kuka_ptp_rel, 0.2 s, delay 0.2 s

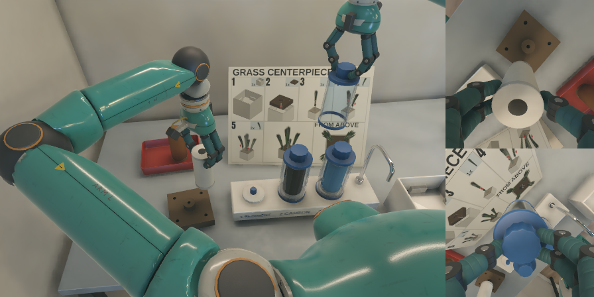R joints 114 48 -70 72 109 -108 -162, 493 -122 348, -1 0 -100, -81 -58 1, 32, tips 0 -24 145, 12 26 146, -12 23 146. L joints 97 73 -76 108 -75 90 94, 427 237 197, -1 0 -100, 79 61 -1, 39, tips 0 28 145, 12 -27 146, -12 -29 146. Torso joints 486. Base. Camera -93 254 710, 72 -10 -69, -17 -99 -4

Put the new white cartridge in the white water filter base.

R: PTP_REL {A1 0.13, A2 0.15, A3 0.08, A4 0.25, A5 0.05, A6 -0.04, A7 0.17}
R: GRIP(16.8)
L: PTP_REL {A1 1.96, A2 -5.76, A3 -0.25, A4 0.38, A5 0.24, A6 -0.63, A7 3.94}
L: GRIP(24.6)
